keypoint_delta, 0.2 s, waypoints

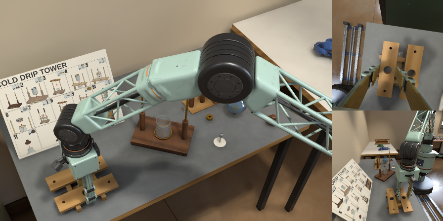R -231 1225 752, 0 100 0, -50 0 87, 57. Base. Camera 1275, 2 74 67, 100 -3 0

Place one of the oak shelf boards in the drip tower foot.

R500495500495500508505500492 B500500500
